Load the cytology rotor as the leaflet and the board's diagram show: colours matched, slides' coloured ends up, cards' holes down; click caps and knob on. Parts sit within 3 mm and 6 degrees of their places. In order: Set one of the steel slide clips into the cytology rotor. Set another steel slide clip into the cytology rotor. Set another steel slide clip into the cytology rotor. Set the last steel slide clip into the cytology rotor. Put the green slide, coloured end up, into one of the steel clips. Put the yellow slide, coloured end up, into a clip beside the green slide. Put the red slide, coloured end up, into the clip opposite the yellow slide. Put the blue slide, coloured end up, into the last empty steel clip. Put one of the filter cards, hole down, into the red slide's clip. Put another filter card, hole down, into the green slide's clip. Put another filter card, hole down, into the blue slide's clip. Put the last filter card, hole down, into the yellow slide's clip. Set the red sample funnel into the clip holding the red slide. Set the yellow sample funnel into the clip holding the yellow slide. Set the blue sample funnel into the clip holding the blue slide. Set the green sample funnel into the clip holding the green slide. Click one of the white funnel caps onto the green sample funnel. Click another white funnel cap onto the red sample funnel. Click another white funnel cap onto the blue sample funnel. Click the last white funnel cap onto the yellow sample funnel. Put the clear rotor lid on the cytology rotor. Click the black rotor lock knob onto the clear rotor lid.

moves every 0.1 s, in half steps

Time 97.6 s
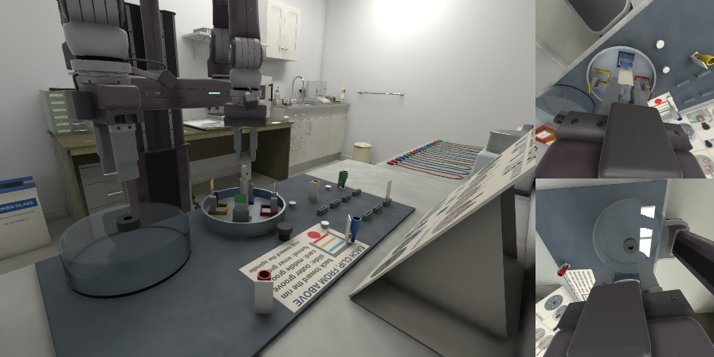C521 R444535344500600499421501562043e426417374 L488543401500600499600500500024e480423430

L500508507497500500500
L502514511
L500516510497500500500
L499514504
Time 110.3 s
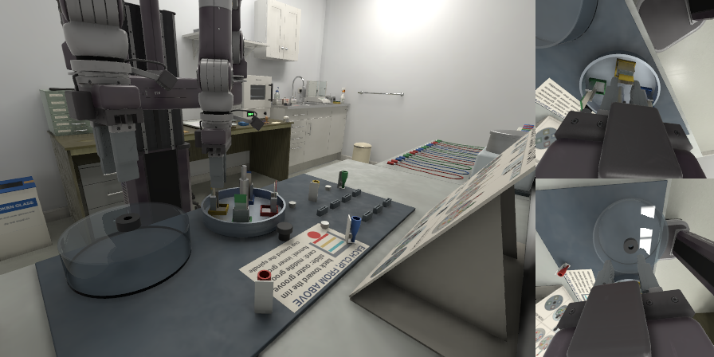C521 R444535344500600499421501562043e426417374 L473555388500600499500501600024e471436420

L500510503
hold
hold
L500498503500500500510
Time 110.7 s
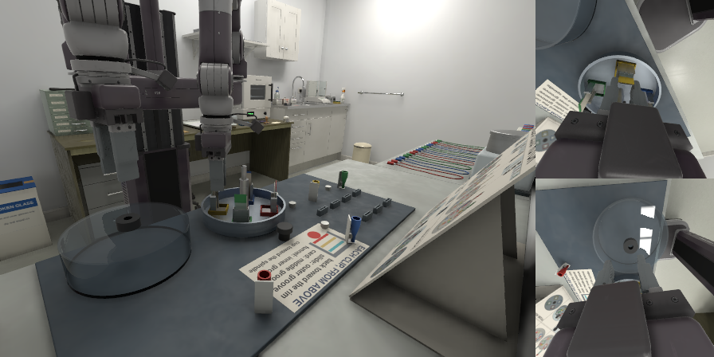C521 R444535344500600499421501562043e426417374 L473557388499600498500502600024e471437419

hold
hold
hold
L499484502
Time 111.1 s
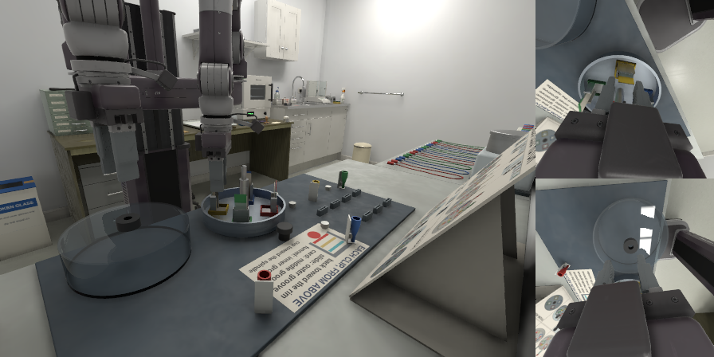C521 R444535344500600499421501562043e426417374 L473557388499600499500501600034e471437419

L500460503
L508430506500496500500
L519408511500490500500
R514502498500496500487 L543406523500478500500
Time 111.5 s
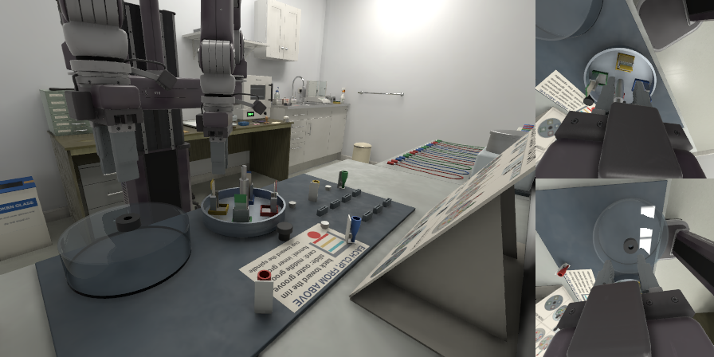C521 R444535344500600499421501562043e426417374 L475544389500600498496502600034e472427425

R541512487500486500500 L574422538502464501500
R572522475500476500500 L597450550502450501500
R592528467498470499500 L610478556503444500500
R601532462498468499500 L616494558503440500500
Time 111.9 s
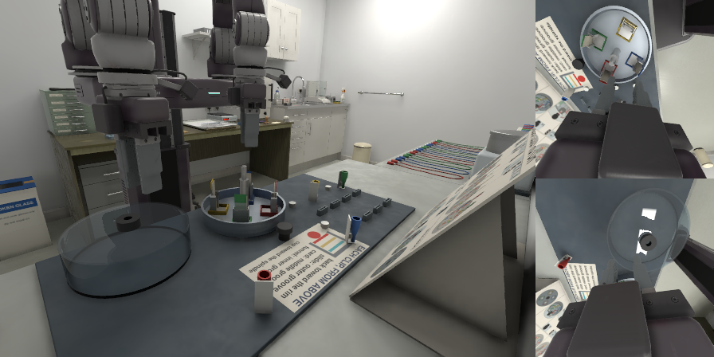C521 R457539339500600500413500549030e434424370 L493532398499600498465501594034e482417436

R604532461498466499500 L615500560503440500500
R606532462498464499500 L615502560501440498500
R604532461500464497500 L613504561501440498500
R604534461500464497500 L615504560501440498500
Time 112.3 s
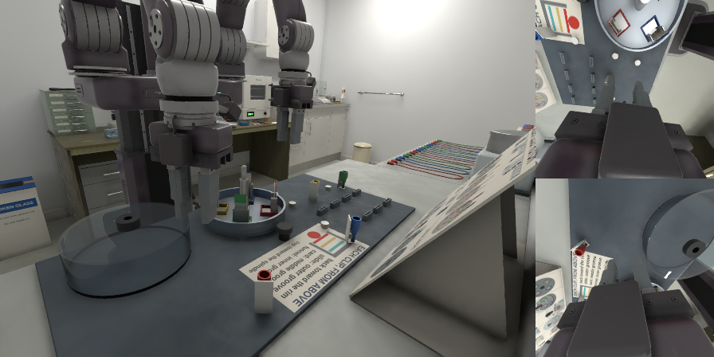C521 R480547331500600500403500526030e447438365 L517533410499600498429500570034e496418442

R604534461500464497500 L616506558501440498500
R593536466497468498500 L605510556502444497500
R574536472497474498500 L590512549502452497500
R547528482500484497500 L562508534501468498500
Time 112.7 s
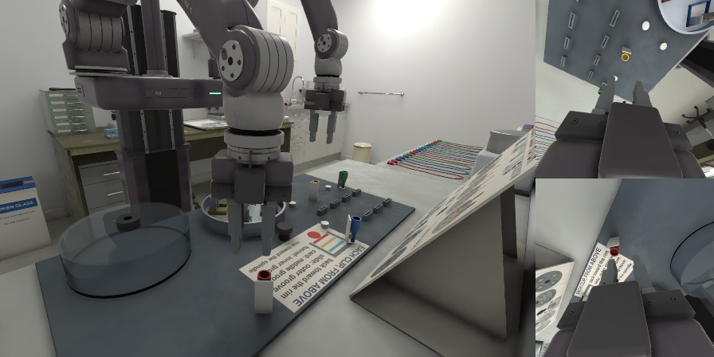C521 R499555324500600500400500504030e456458363 L540535421500600499407500537034e508421448

R520512492500492497500 L527504517501484498500
hold
R497498500
hold
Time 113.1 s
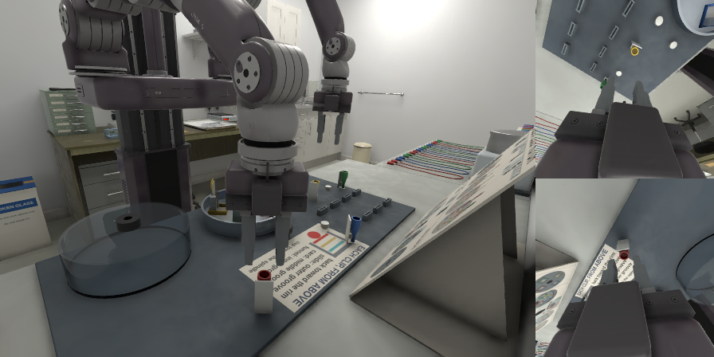C521 R502556323501600500400501500030e457462363 L543535423500600499405501531034e510422449

hold
hold
L498500499
hold
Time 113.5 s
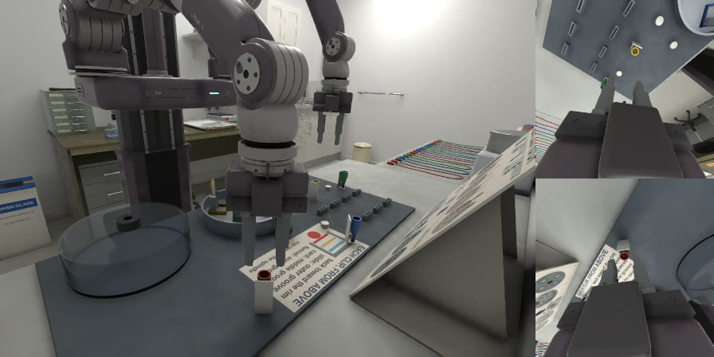C521 R502556322501600500400501500030e457462363 L543536423500600499405501531034e510422449

hold
hold
R499514502 L499498502
R500532503
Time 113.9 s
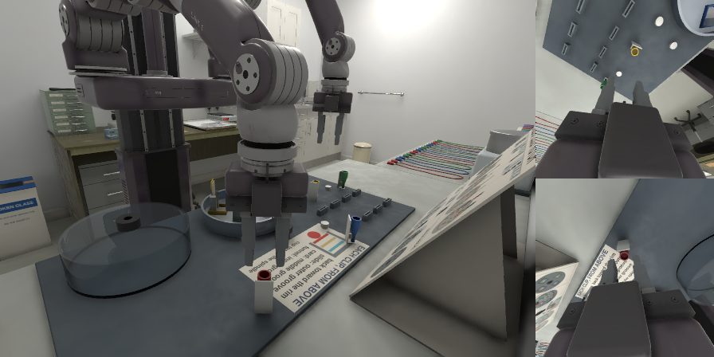C521 R502557322501600500400501500030e457463362 L543535423500600499405501531034e510422449

R500538503499502502500
R499532502
R497518500500500500500
R497506500
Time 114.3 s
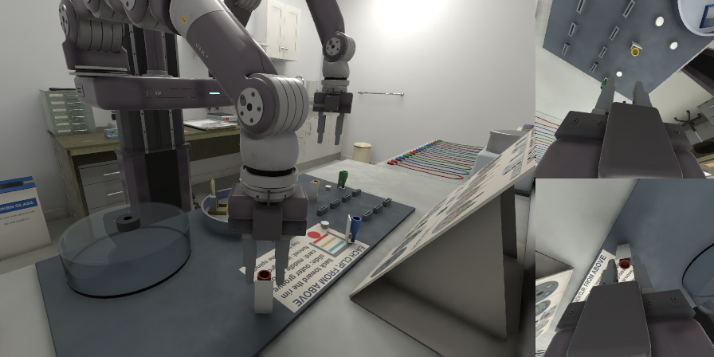C521 R502565323500600500400500501030e458470362 L543536423500600499405501531034e510422449

hold
hold
hold
hold
R498498503500500500484
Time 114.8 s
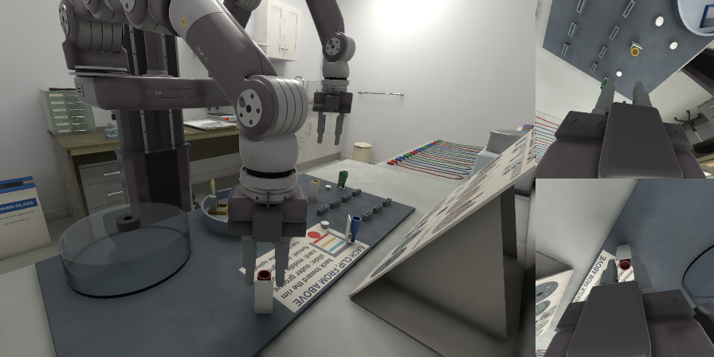C521 R502565322500600500400500501030e458470362 L543536423500600499405501531034e510422449

hold
hold
hold
R498486506500496500500
R498470516500490500500
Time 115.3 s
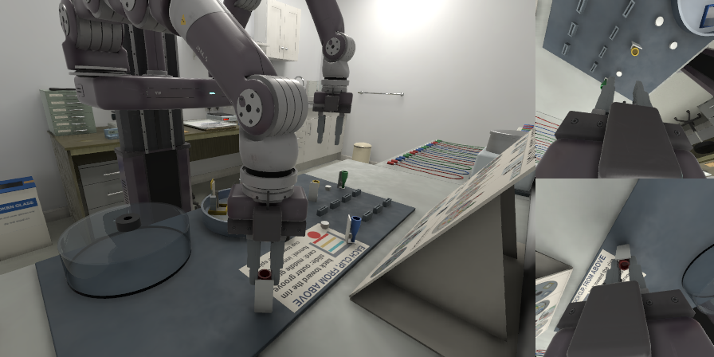C521 R502564323500600500400500500018e458469363 L543536423500600499405501531034e510422449

R498456538500476500500
R495450565500456500500
R494446587500442500500
R494444601502434501500
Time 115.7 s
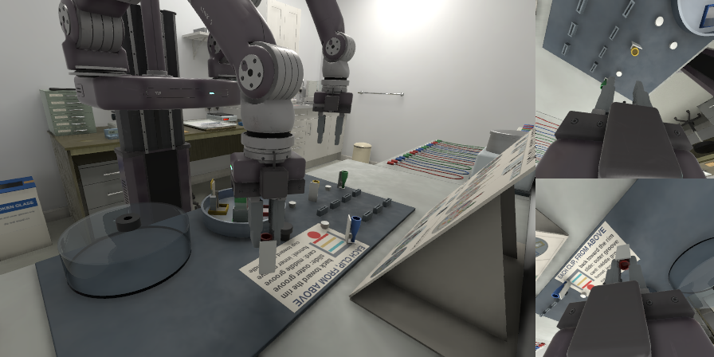C521 R502554335501600499404501471018e459452369 L543536423500600499405500531034e510422449

R495444607502430501500
R495446607502428501500
R495446607503430502500
R495446607503430502500
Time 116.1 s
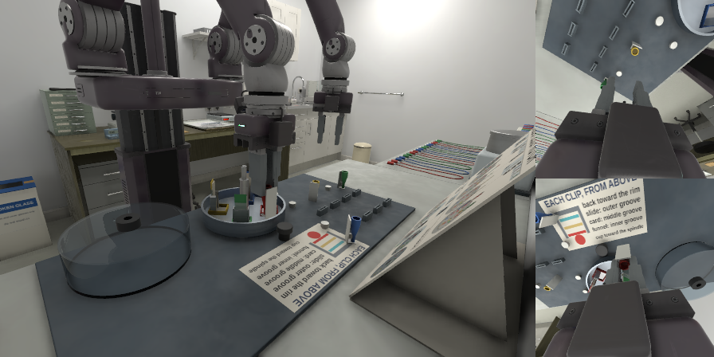C521 R501543357501600499430500428018e458436382 L543536423500600499405500531034e510422449

R496448605502428501500
R494454609502426501500
R493478606502428501500
R495518597502434501500
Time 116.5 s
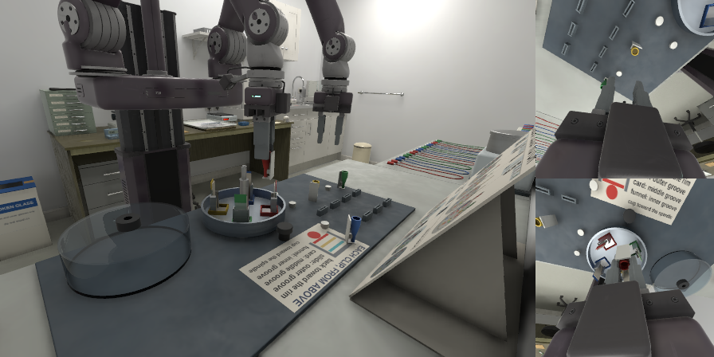C521 R500535379501600499475499403018e455425395 L543535423500600499405501531034e510422449

R498550572502450501500
R498568540501472498500
R498556516501490498500
R497528505
